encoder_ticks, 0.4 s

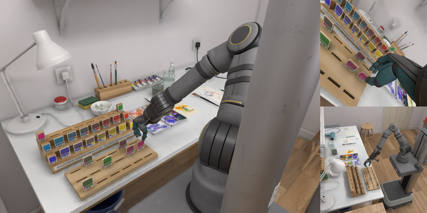R joints 72 47 59 129 -127 23 88, 459 -73 86, 0 0 -100, 100 -1 0, 20, tips 13 23 104, 18 56 105, 4 56 105. Torso joints 564. Base. Camera -129 366 634, 64 -59 -49, -67 -75 2
2867,2586,2714,3520,601,2312,3053,20,13,23,104,18,56,105,4,56,105,564,0,0,2048

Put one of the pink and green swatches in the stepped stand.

2855,2657,2696,3504,538,2351,3067,9,13,28,104,18,50,105,4,50,105,564,0,0,2048
